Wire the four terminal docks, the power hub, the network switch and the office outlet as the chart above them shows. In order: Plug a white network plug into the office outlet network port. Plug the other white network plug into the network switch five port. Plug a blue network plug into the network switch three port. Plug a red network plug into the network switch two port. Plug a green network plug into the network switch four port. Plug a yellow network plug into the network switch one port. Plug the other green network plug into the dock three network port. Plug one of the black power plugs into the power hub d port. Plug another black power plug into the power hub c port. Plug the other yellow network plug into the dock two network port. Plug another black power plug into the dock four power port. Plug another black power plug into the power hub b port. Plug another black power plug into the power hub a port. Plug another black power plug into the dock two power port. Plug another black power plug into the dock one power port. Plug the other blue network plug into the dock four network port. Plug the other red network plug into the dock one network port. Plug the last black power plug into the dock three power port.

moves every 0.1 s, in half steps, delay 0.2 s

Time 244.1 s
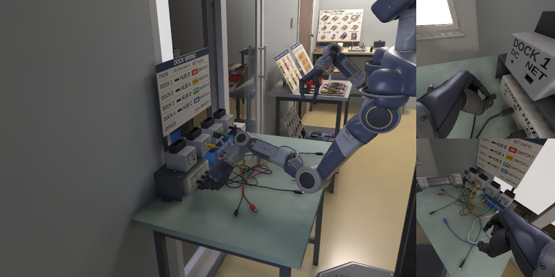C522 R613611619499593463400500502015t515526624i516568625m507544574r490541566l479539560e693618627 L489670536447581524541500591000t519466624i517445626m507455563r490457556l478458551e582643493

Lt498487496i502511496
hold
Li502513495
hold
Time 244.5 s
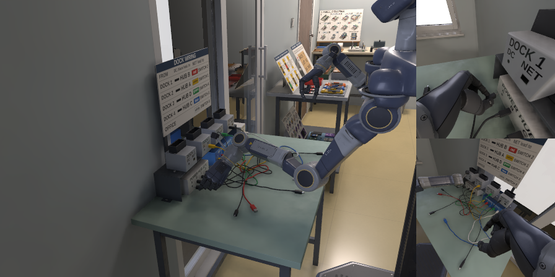C522 R613611619499593463400500502015t515526624i516568625m507544574r490541566l479539560e693618627 L488671536447581524542500591001t519466624i516444626m507455562r490457556l478458551e582642494

hold
hold
hold
hold
L500500496500504500500t498486495m500501501
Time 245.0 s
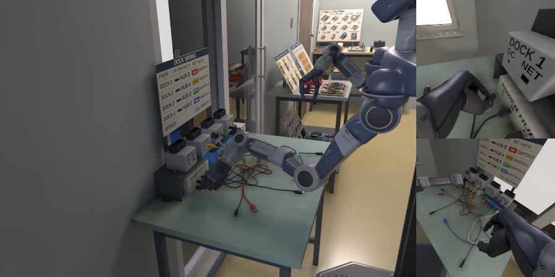C522 R613611619499593463400500502015t515526624i516568625m507544574r490541566l479539560e693618627 L488671536447581524542500591002t519466625i516445626m507454562r490457556l478458551e582642494

L498498496500510500500
L498498496500518498500
L498498496500524498500
L499498494500520500500
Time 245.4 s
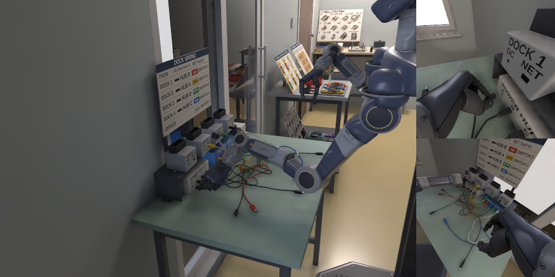C522 R613611619499593463400500502015t515526624i516568625m507544574r490541566l479539560e693618627 L488671536448581527547500589001t518466624i516444626m507455563r490457556l478458551e582643493

L498498496502514500500
Lt497486495
hold
hold
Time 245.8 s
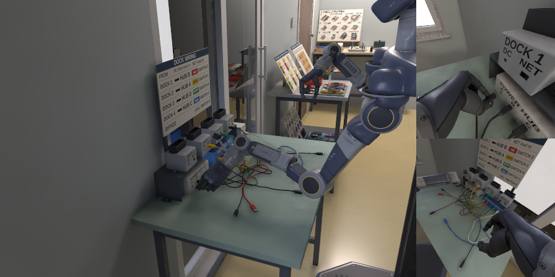C522 R613611619499593463400500502015t515526624i516568625m507544574r490541566l479539560e693618627 L487671536453582534558500582001t518466624i516444626m507455563r490457556l478458551e584645489

L496500502498498500500
L491498505498496498500
L489498505500496498500
L492498501
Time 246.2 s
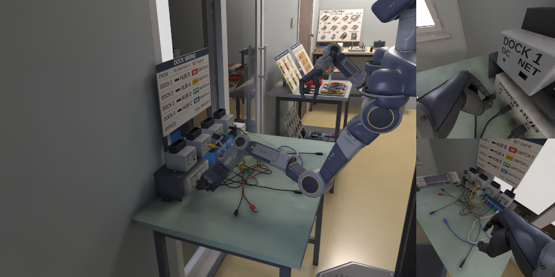C522 R613611619499593463400500502015t515526624i516568625m507544574r490541566l479539560e693618627 L487671536453582533557500582001t517466624i516444626m507455563r490457556l478458551e584645489

L494500501
L496498504500500500500
L498498504t500485495i503515494
Lt500483494i503518492
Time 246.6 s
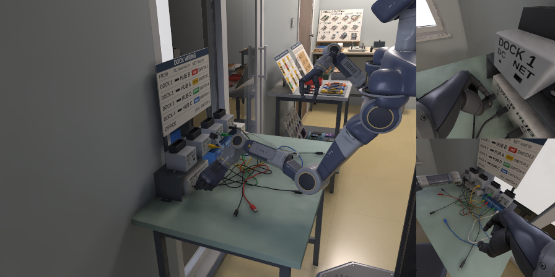C522 R613611619499593463400500502015t515526624i516568625m507544574r490541566l479539560e693618627 L485671537453582532556499583001t516466624i516444626m507455563r490457556l478458551e582643491

Lt501480493i504521491
Lt501477492i504523490
Lt501474489i505527487
L504498498t502473488i506528486
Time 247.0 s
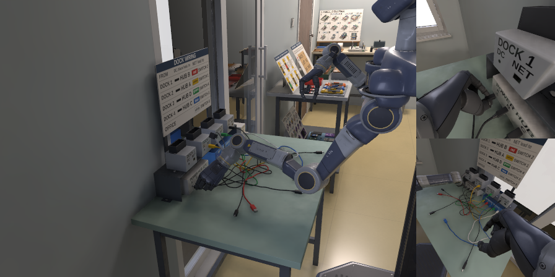C522 R613611619499593463400500502015t515526624i516568625m507544574r490541566l479539560e693618627 L485671537453583531555500583001t516465624i516444626m507455563r490457556l478458551e581642491

L509498495i505529485
L513500493
L513500489t500481493i504522491m500500499
L509498491t500489497i503514495
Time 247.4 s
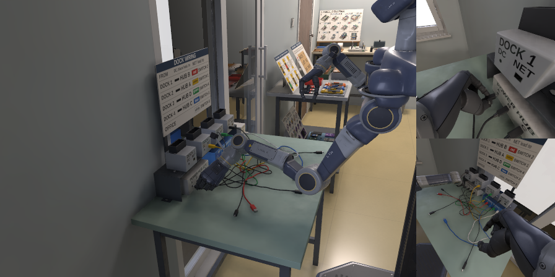C522 R613611619499593463400500502015t515526624i516568625m507544574r490541566l479539560e693618627 L486671537453582532556500583000t516464624i516444626m507455563r490457556l478458551e582643491

Lt500489496
Lt500488496
hold
hold
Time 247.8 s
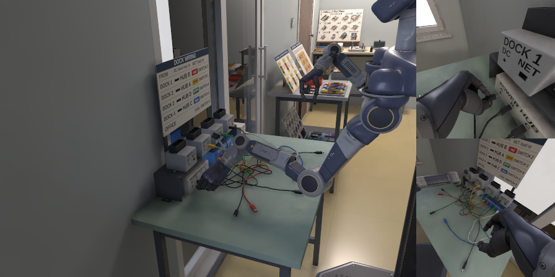C522 R613611619499593463400500502015t515526624i516568625m507544574r490541566l479539560e693618627 L487671536453582532556500583001t516465624i518444626m507455562r490457556l478458551e583644490

hold
hold
L500500500500494500500
L500500500500486500500
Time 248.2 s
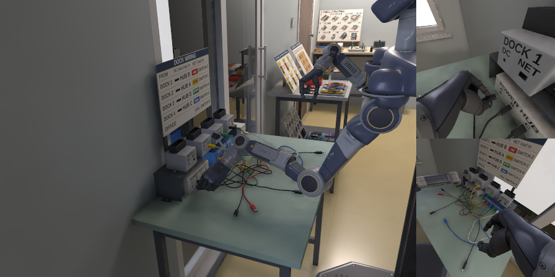C522 R613611619499593463400500502015t515526624i516568625m507544574r490541566l479539560e693618627 L487671536453582532556500583001t516465624i518444626m507455562r490457556l478458551e583644490

L498498502500482500500t501487496
L498498502500482500500
L498498502500482500500
L498498502500482500500
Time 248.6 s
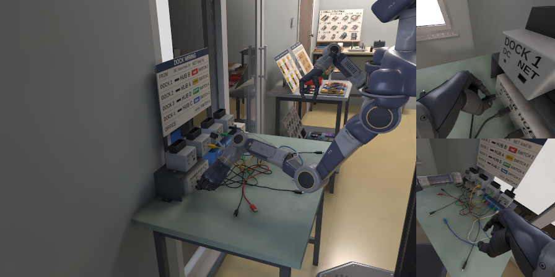C522 R613611619499593463400500502015t515526624i516568625m507544574r490541566l479539560e693618627 L487671536450582527547500588001t516465624i518444626m507455562r490457556l478458551e582642493

L496498502500488500500
L494498503t502487496
L494498501
L496498504500500500500
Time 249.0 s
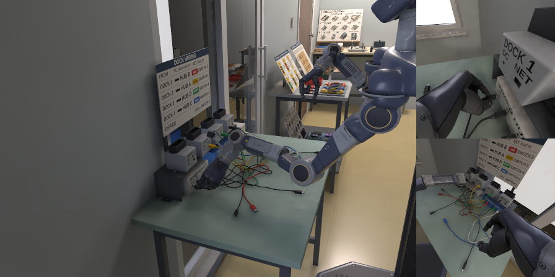C522 R613611619499593463400500502015t515526624i516568625m507544574r490541566l479539560e693618627 L486671537448583521537500593001t516465624i518444626m507455562r490457556l478458551e579639497

Lt503484494i501516493
Lt504481493i502519492
Lt504479492i503522491
Lt504477491i503524489
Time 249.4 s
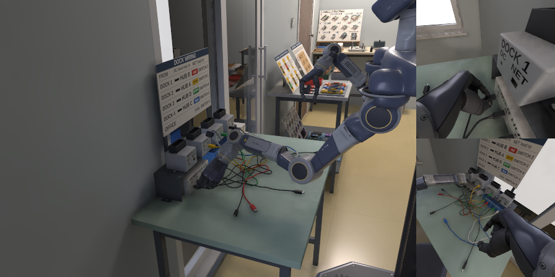C522 R614611619499593463400500502015t515526624i516568625m507544574r490541566l479539560e693618627 L485670538448583521537500593001t516465624i517444626m507455562r490457556l478458551e578637498

Lt504474489i502527486
Lt504473488i505528486
Li505527486
L498500500t505468485i507531483m500500501
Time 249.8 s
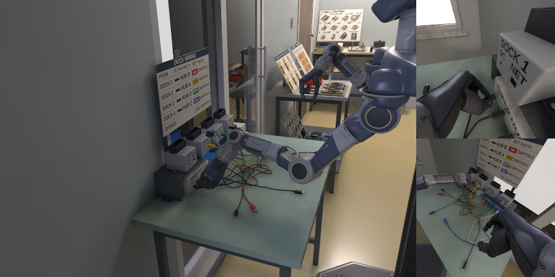C522 R613611619499593463400500502015t515526624i516568625m507544574r490541566l479539560e693618627 L485671538448583521537500593000t516465624i516445626m507455562r490457556l478458551e578637498

L496500504500498500500t506461479i508538476
L495498510t507461478i509539475
L493498509
L491498509502500500500
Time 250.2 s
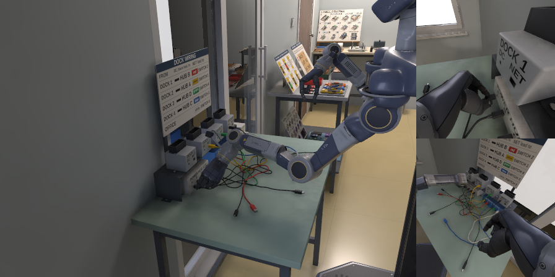C522 R614611618499593463400500502015t515526624i516568625m507544574r490541566l479539560e693618627 L485671538448583520536500593000t516464624i516444626m507455563r490457556l478458551e577637499

hold
Lt506463479i510541473
hold
hold
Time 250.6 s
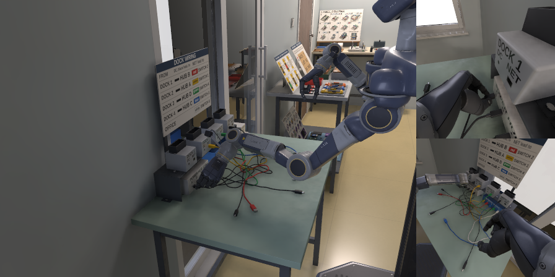C522 R614611618499593463400500502015t515526624i516568625m507544574r490541566l479539560e693618627 L485671539448583519535500594000t516463623i516443626m507455563r490457556l478458551e577635500

L492498503
L488496503500500502500
L486496505
L483498509502498502500
L481498512t508465481
